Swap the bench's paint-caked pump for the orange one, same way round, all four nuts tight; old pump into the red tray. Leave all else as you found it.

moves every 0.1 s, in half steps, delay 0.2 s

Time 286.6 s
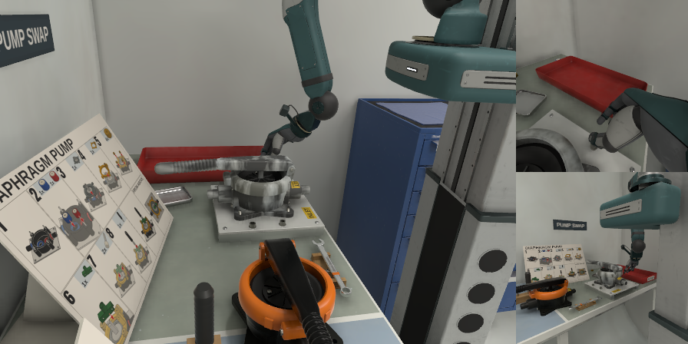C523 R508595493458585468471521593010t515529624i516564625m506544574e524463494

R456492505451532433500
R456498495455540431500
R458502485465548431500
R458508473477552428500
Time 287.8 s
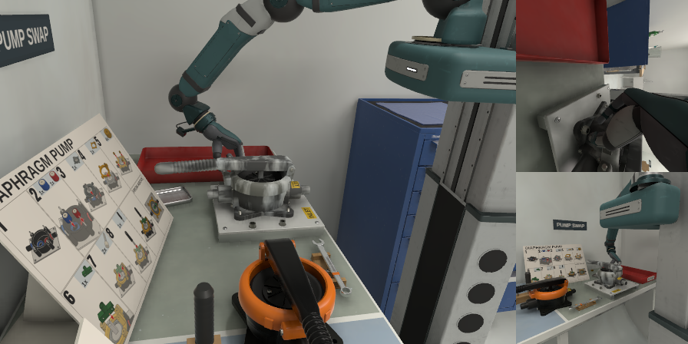C523 R487598478522579442591505541011t515529625i516565625m506544575e514489476

R510522498500500500500
hold
hold
hold
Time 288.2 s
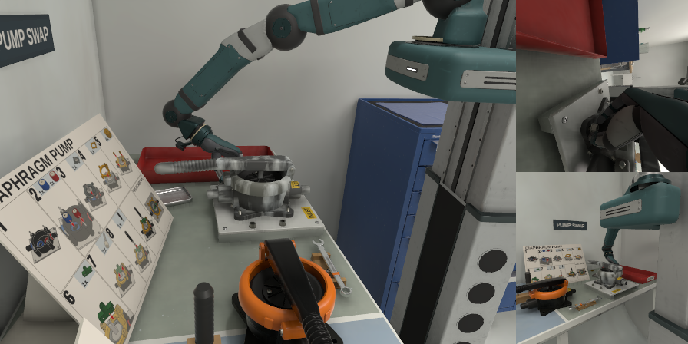C523 R488603476526579445592496539011t515529625i516565625m506544575e516504472

Rt500503499
Rt500507498i500496499m500500498
Rt500506499i500496500m500500499
Rt500499500
R500500500i500497501m500500501
Ri500496500
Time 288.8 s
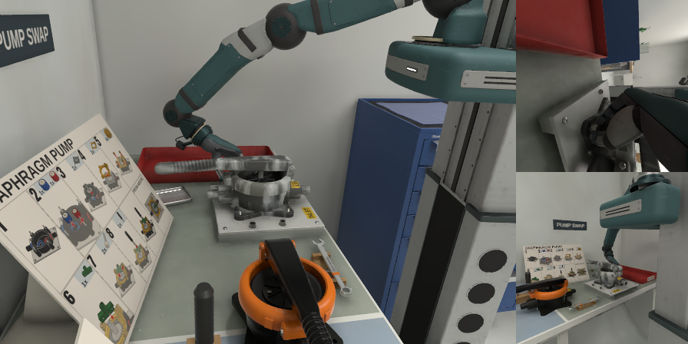C523 R488603476526579444592497539006t515532624i516563625m507544573e516504472

Ri500495500
Ri501494500
hold
Rt500501500i500498499
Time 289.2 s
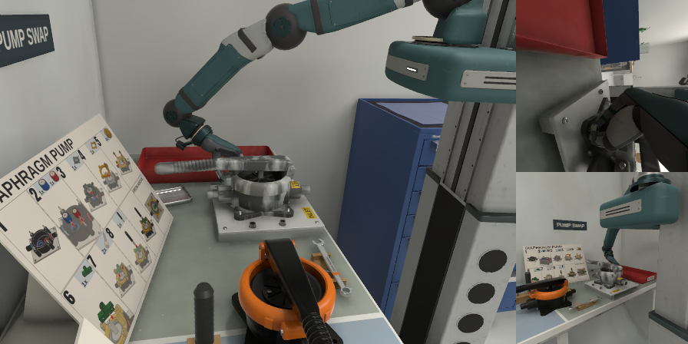C523 R488603476526579444592497539006t515530624i516558626m507544574e516504472

Rt500505499i500495498m500500499
Rt500509498i501491496m500500497
Rt501510497i502490496
Ri502489496m500500497
R500498500t501509498m500500497
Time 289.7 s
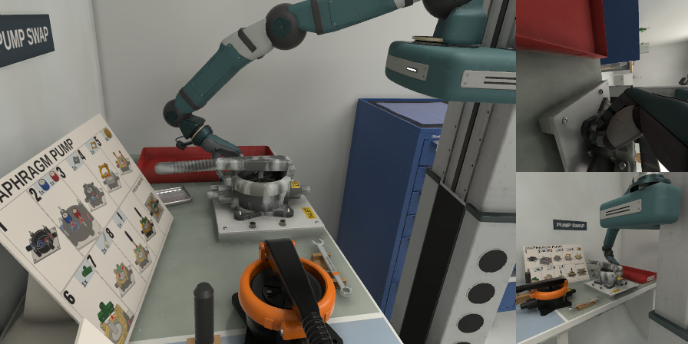C523 R488603476526579444592497539003t515532624i516556625m507544573e516504472

Rm500500497
Rm500500497
Rm500500497
hold
Rm500500497
hold
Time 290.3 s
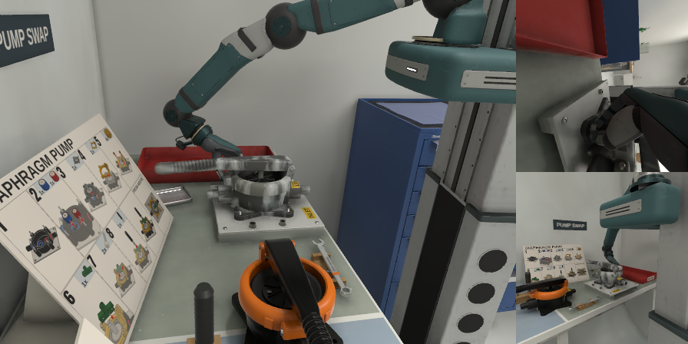C523 R488603476526579445592497539003t516533624i516556625m507544568e516504472

R500498500m500500497
R498494500
R498492500
R500488500m500501499
R500486500
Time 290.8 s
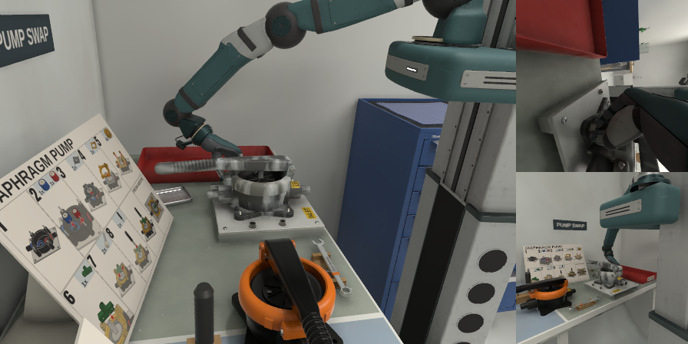C523 R488603476526579445592497539003t516533624i516556625m507544564e516503472

R500490500
R500498500i501496499
Ri500496499
Rt499496501i499506502m500499503
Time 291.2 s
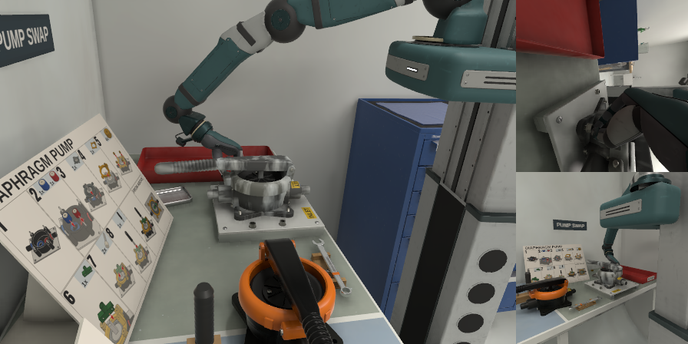C523 R488601476526579445592497539000t516538623i517549623m507545563e515500473

Rt499501502i499501502m499499511
hold
Rt500499501i500500501
R496498508502502502500t500494500i499511500
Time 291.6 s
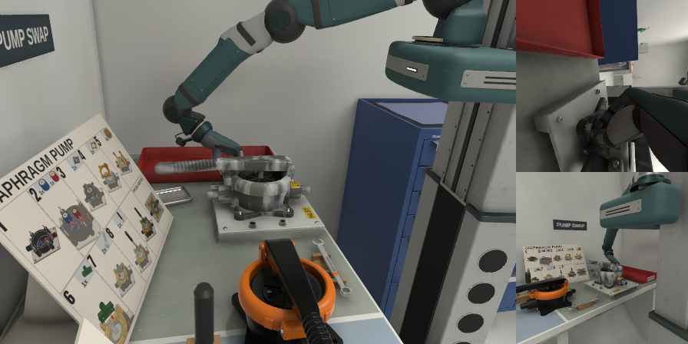C523 R488601476526579445592497539000t515537624i516553626m506543569e515500473

R492494520504506504500i498513501
R497494530502508504500i499509499
R507500534498506502500t500503500i500499500
R512506524496504502500t500507500i501492500
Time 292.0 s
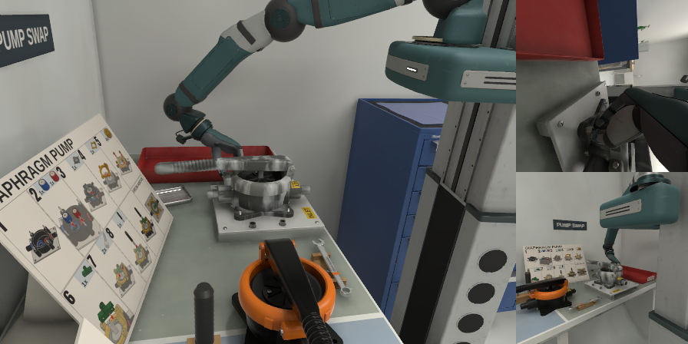C523 R487600478523580445593498536006t515532625i515561626m506544574e515500474

R512508510i500494500
R510508500t500507499i501492499
R510506494t500506500i501494499
R508502494t501507498i502491498
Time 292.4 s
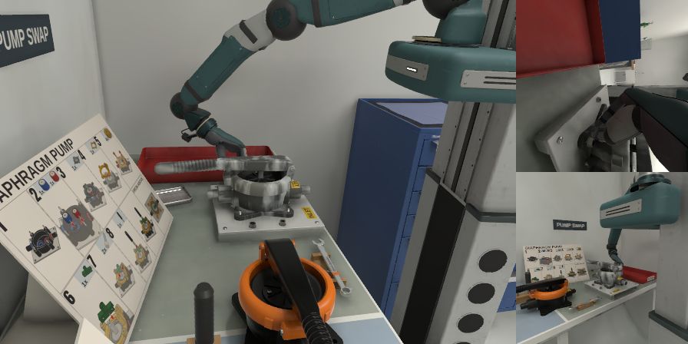C523 R489601482521579443594499534000t515538625i516556626m506544574e516499478

R506500494t502518493i504480492m501500497
R504502492t502518492i503480491
R502506490502498498500t501510496i502489496m500500497
R500504492t501503499i501497499m500500497
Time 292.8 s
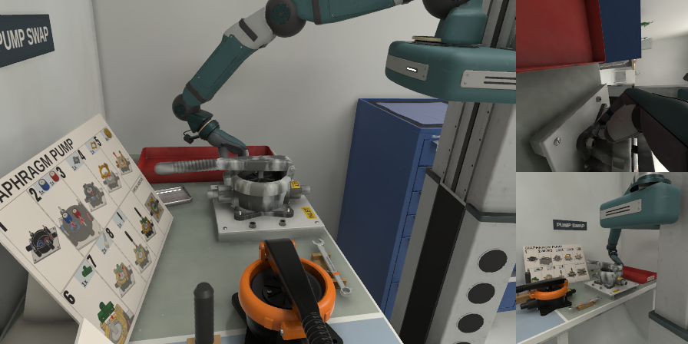C523 R491602481521580443594499534000t515542624i517551625m506544572e516497477

R500502496t501502499m500500497
Ri500497499m500500497
Rm500500498
R500500500
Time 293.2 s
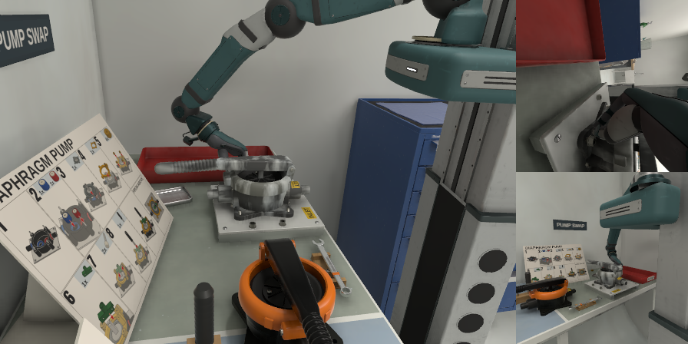C523 R491602480522580444594498535000t515540624i517551626m506544568e516498476

R498502496
R496504488502498500500
R498504488m500500501
R498504494502500500500t500501499
Rt499501499i501494498
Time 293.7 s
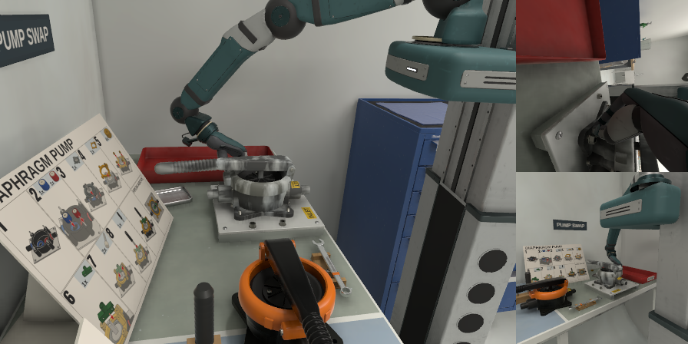C523 R490603479523580445594498535000t516543623i517554626m506544567e515499476

Rt501513493i504480491
R500502498t503524486i507469482m500500499
R496502498i508470483m500500497
R490500496t503516491i506479489
R490500496502500500500t502507496i504487495m500500497
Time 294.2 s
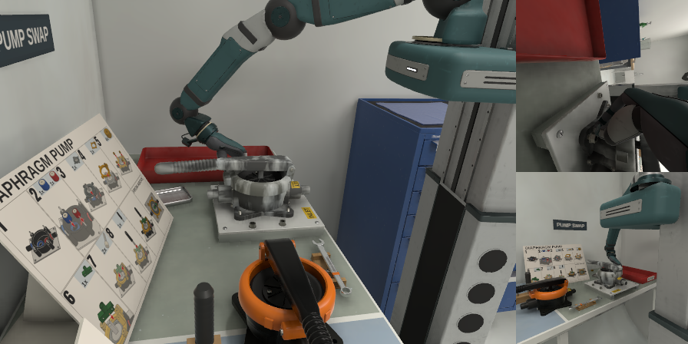C523 R490603478522581445594498535000t515544622i516552625m506544568e515499475

Rt501498499i503494498m500500497
R496502498t500493501i501499500
Rm500501499
Rt500500499i500491497m500500502
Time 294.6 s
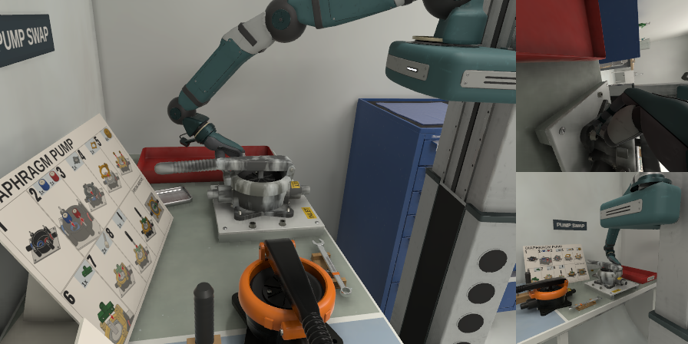C523 R489603478523581446594497535000t515547620i521553626m506544564e515500474

R494502498t502512494i504477489m500500503
R490502496t504522486i507468480m500500502
R490502496500498500500t503517490i506474485m500501498
Rt501487505i501505502m500499500
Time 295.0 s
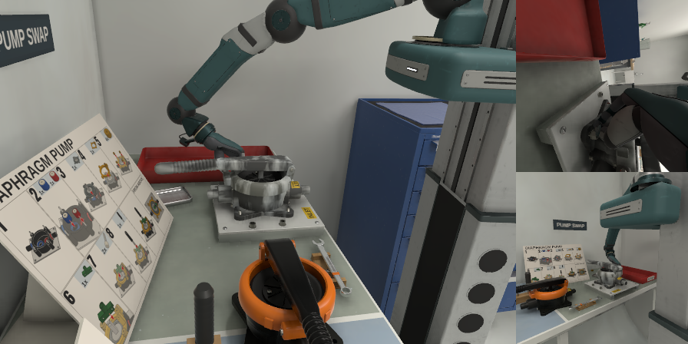C523 R489603478523581446594497535000t514546618i518552626m506544565e516501474

Rt502485506i501507502m500499509
Rt502486507i500505502
Rt501487506i500501500
Rt501487506i500499499
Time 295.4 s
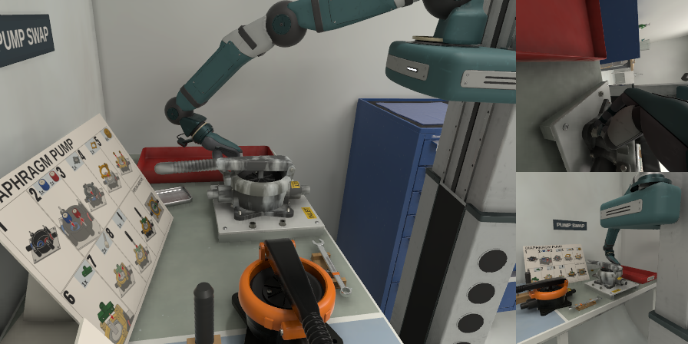C523 R488603478523581446593497536000t513548617i517557627m506544567e516503474

R498504498t501488506i500498499
R494504494502500500500i500498500
R490506492t501486505i500496499
R492506494502500500500t502498501i503480493m500500498
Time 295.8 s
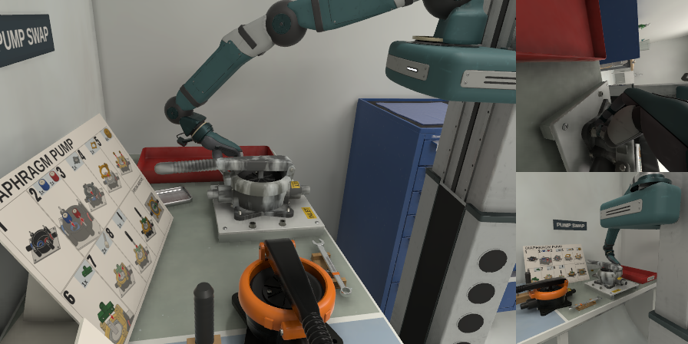C523 R488603478523581446593497536000t514548618i517558626m506544574e516502474

Rt502509495i505467483m500500497
Rt504518490i506462478m500500497
Rt503517493i503468482m500500497
R500506494t503511496i503473486m500500497
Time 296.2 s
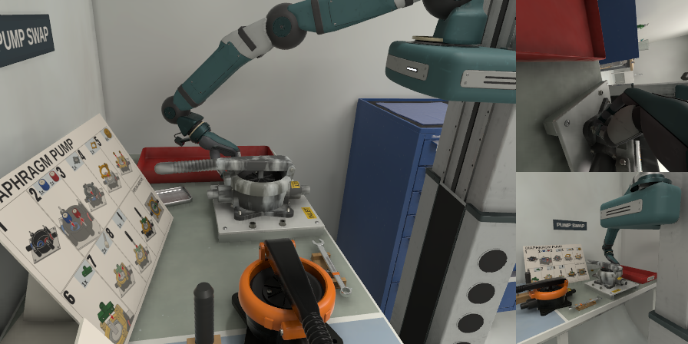C523 R486602477523582447593496536000t515547619i519555626m506544572e516504473

R498504488502498500500t503505499i503477490m500500497
R498504486t502500501i502481492m500500497
Rt502494503i501485495
Rt501493503i500486495m500500499
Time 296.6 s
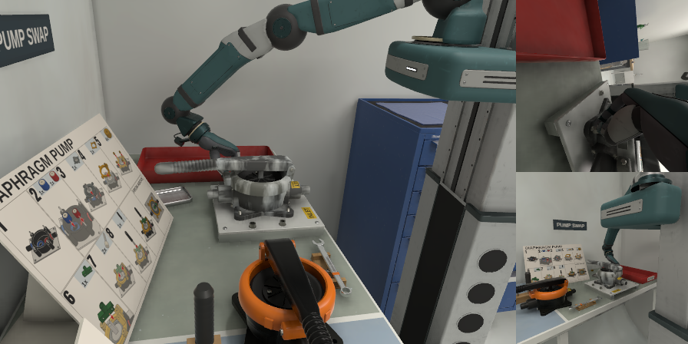C523 R486603477523582447593496536000t515551618i518557627m506544569e516504472

R502510496t500495502i497484494m500500501
Rt500499500i498481493
Rt500502499i499479492
Rt500503499i500477492
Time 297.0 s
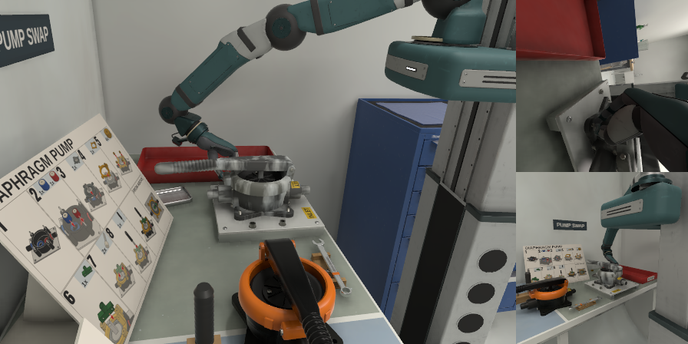C523 R484602476524582448593496536000t516545621i519561628m506544567e516504471

R506504500t500501499i501478492m500500501
R500498508498502498500t500495501i501485495m500500503
R496492516496502500500t499486503i499496497m500500505
R502488524496504500500t499482504i497500497m500500505
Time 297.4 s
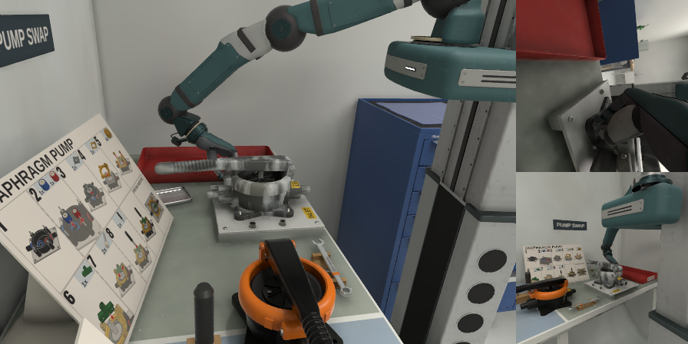C523 R484602476524582448593496537000t516547620i517563628m506544568e516505471

R509484530496504500500i497499497
R514484528496504502500i498500498
R516488522498504502500i499501500
R510490512
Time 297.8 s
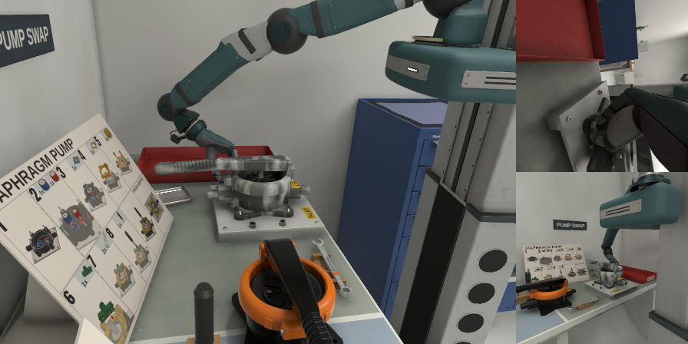C523 R484600478524581446593497536008t515531624i516564625m506544574e516506473

hold
hold
R498500498
R500504492498498498500
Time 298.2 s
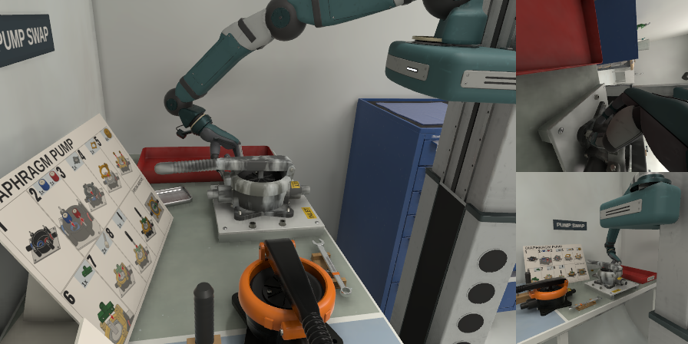C523 R486598481522581445594498534012t515528624i515565625m506544574e516499476

R506510474496492496500
R511518466496490494500
R512524474
R510524490
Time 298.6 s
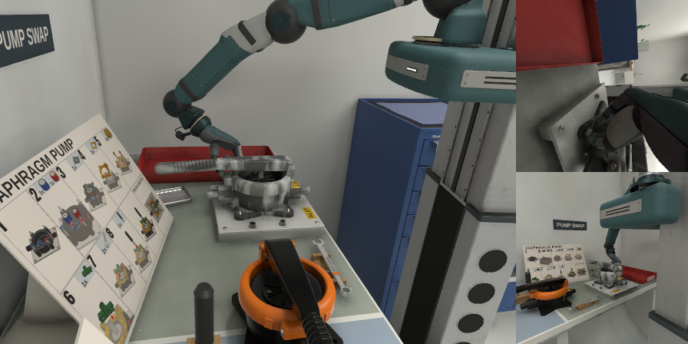C523 R486599479524580444593498536012t515528624i515565625m506544574e516501474

R504514498
hold
R500500500
hold
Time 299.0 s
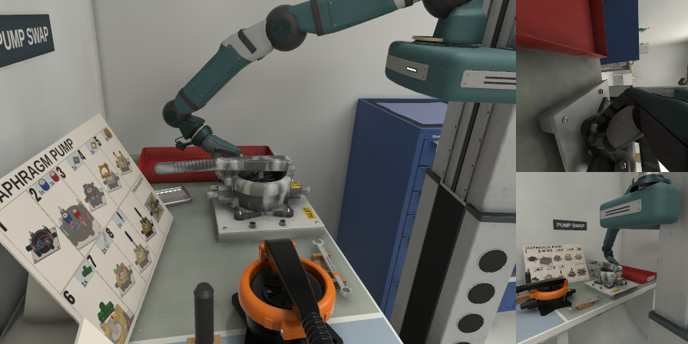C523 R488603475527579444592496539012t515528624i515565625m506544574e516505472

Rt500502500
R500500502t501506499i501495499m500500499
Rt500501500i500499500m500500501
Rt500504499i500496499m500500499
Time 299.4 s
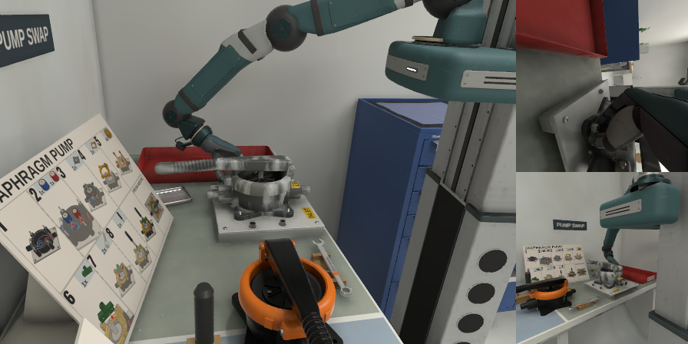C523 R488603475527579445592496539011t515528624i515565625m506544574e516505472

Rt500505499i500496499m500500497
Rt501508498i501493498
R500498500t501508498i501494498m500500497
Rt501508498i501495499m500500497
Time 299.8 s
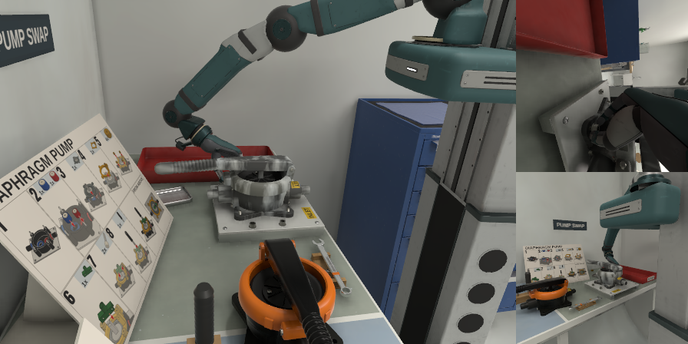C523 R488603476527579444592496539005t515532624i516560624m506544572e516505472

Rm500500497
Rt500508498m500500497
Rt500509498i500495499m500500497
R500498500m500500497
Rt501510497m500500497
Ri501494498m500500497
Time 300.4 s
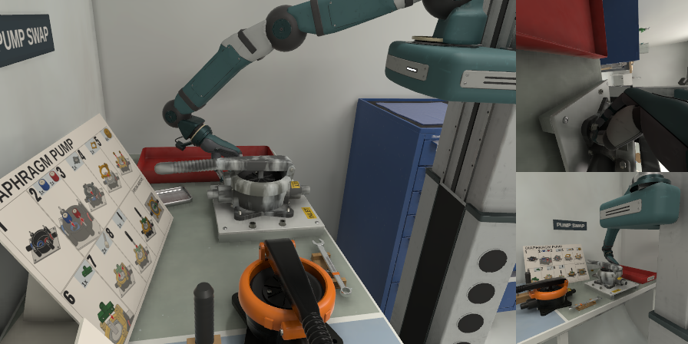C523 R488603476527579444592496539003t515534624i516557624m507544567e516505472

Rt501510497m500501498
Rm500501498
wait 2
R502496500
R502494500
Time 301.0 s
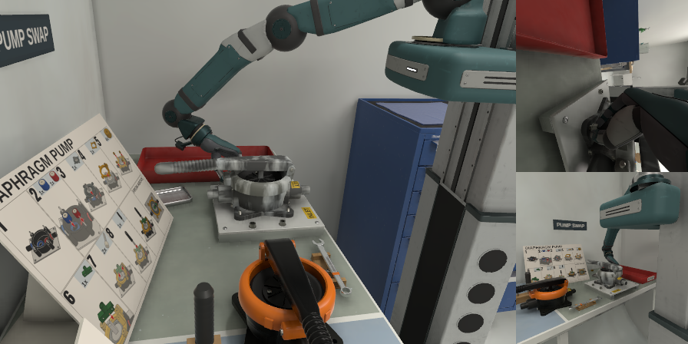C523 R488603476527579444592496539003t516534624i516557624m507545563e516505472

R502488500
R502484500
hold
R500496500t500504499i500498500
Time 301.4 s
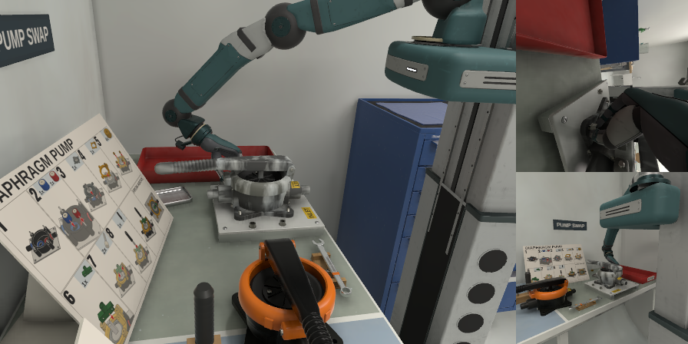C523 R488602475527579445592496539003t516534624i516557624m507545562e516503472

Rt500503499m500500501
Rt500503499i500497499
Rt499498502i499502502m499499512
hold
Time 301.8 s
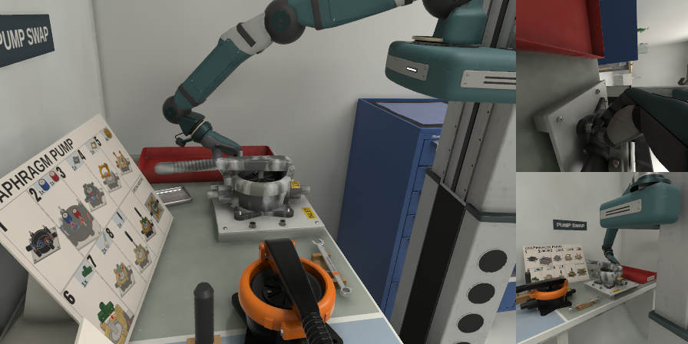C523 R488601476527579444592496539000t516541622i517554623m507545562e515501473

Rt500499502i500501502
R498500502t500492501i499506501m500500502
R496496512502504502500i499506500m500500501
R492494524504508506500
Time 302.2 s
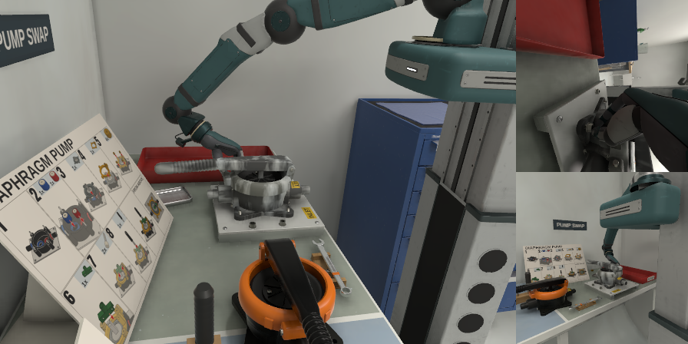C523 R488601475527579445592496539000t515539624i516556626m506544574e515501472

R499496532500508506500
R507502532496504502500t500507500i501495500
R512506520496502502500t500507500
R512508506i501494500
